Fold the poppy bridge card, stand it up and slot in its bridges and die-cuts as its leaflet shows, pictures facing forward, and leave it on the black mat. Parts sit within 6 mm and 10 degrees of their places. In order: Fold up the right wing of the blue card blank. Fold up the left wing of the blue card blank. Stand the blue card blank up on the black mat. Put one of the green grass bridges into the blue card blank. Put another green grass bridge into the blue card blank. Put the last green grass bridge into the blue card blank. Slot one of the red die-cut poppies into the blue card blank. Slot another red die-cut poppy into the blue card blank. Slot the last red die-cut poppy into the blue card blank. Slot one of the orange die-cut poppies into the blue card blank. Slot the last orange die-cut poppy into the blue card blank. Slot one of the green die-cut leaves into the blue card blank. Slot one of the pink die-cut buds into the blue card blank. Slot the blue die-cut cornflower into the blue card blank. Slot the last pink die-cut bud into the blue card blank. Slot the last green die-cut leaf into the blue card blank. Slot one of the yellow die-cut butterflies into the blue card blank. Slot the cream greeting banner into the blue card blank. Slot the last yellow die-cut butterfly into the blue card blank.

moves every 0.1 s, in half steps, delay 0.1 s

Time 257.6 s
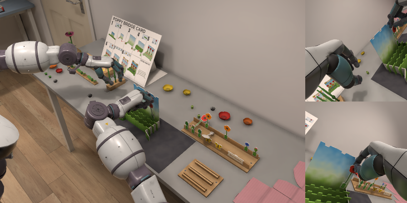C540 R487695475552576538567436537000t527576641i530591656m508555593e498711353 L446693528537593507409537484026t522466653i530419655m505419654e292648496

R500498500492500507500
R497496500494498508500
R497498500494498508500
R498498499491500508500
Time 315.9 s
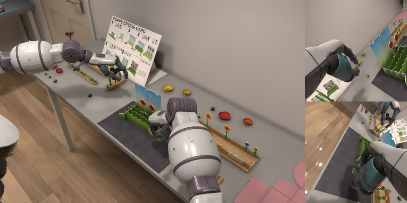C540 R502708442513599503440505580001t524542633i527571636m509556579e524669312 L451690527535593504409535480000t524441649i530404655m508446593e297656499

R510454520525486441500 L563454433485484496500e559550525
R512456521525486441500 L563452433484484495500
R514458521526486439500e502470491 L563450433484484495500
R513458520526486439500e501476488 L562454434485484496500
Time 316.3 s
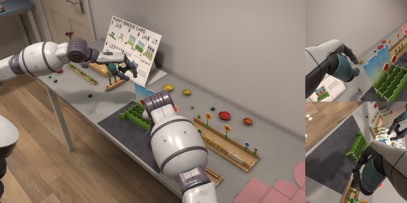C540 R506697447553582522437521575001t524542633i527571636m509556579e524660311 L464680512538592497413535465000t524441649i530404655m508446593e309667504

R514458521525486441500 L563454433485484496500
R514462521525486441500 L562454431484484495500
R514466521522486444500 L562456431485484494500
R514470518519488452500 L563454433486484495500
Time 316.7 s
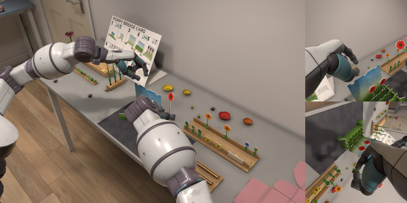C540 R511686453579546541442535574001t524542633i527571636m509556579e524657310 L478670497542590490419532450000t524441649i530404655m508446593e330677508

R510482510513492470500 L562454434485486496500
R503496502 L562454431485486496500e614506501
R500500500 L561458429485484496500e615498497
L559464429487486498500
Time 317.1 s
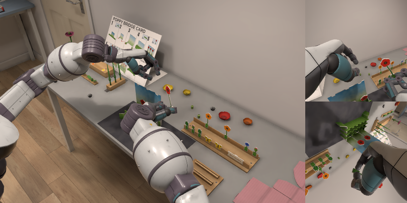C540 R513681456584522549446542573000t524543633i527570635m509556579e524659309 L492659482547587485427528437000t524441649i530404655m508446593e355681509

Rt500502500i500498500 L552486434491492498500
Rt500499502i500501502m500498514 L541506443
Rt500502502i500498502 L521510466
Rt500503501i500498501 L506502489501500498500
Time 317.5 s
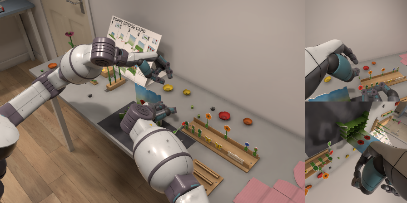C540 R513681456584522549446542574000t525546632i528567635m509555582e524659309 L503656468549585482432524431000t524441649i530404655m508446593e375682506

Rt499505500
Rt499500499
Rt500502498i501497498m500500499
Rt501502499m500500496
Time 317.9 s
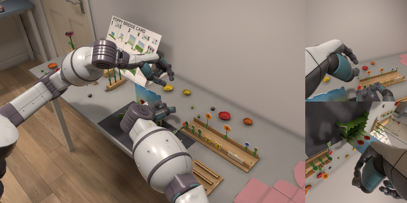C540 R513681456584522549446542573000t524549633i528566636m509554593e524659309 L504656467549585483432525431000t524441649i530404655m508446593e377682506

R500504503498500506500t501502500m500500497 L495498506
R502522511489504524500t500497500i499503500 L472492531504504501500
R507540520478508543500t500490502i498511500m500500502 L449486557510510503500
R507550528472508554500t500487501i498516500m500500503 L435488576515514504500
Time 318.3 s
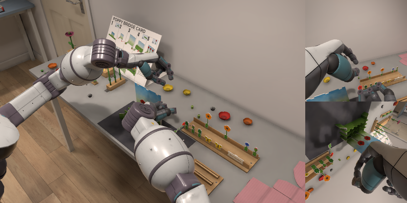C540 R514683456583531547444539573000t524548633i528566635m509554590e524659310 L502655469549586484431526432000t524441649i530404655m508446593e373682507

R508554529472508557500t500489500 L430492583518518503500e389478514
R512556527473508560500 L429496581519518504500e386474509
R515556526473510560500 L429498581519518504500e388476503
R514556528473510560500 L430500580519520504500e392474497
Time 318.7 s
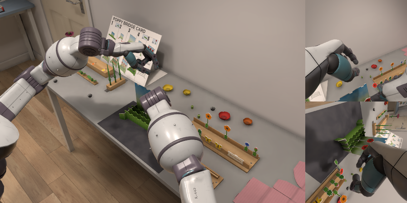C540 R515697462564570532434528570012t524535633i526581635m509554593e523658320 L487653487545589490423532445000t524441649i530404655m508446593e351677510

R514558528474508558500 L429500581519520504500
R516558529474508558500 L427498583519518504500
R517562528472508557500 L429502581518518506500
R515558526474508551500 L430506580519520504500
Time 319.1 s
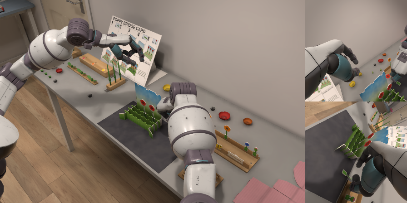C540 R516710467527595512430511571013t524534633i526581635m509554593e520667334 L471653504540591497415536462000t524441649i530404655m508446593e328671508

R512548521479508542500e469528567 L432520577519520504500
R506526512489504522500 L442546567513514502500
R503506502496502505500 L453572552509508502500
R501498498 L465590536
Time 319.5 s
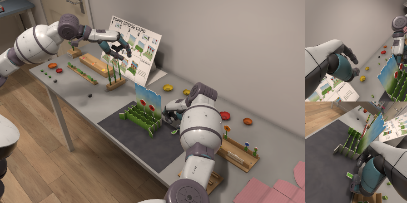C540 R517721470497600497431500573013t524534633i526581635m509554593e514673348 L457659521537593504410537479000t524441649i530404655m508446593e309664504

L475600526502502501500
L478608526502502501500
R502502501500500500500 L480604527504502501500
R500500500 L482586521
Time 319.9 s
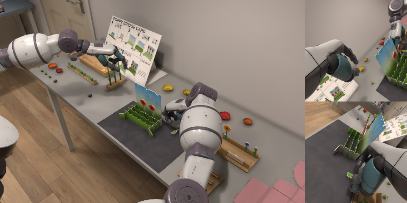C540 R518720470498600497432501573013t524534633i526581635m509554593e514673348 L450680528537593506409537482000t524441649i530404655m508446593e297655499

L486562515502502501500
L492532507
hold
hold
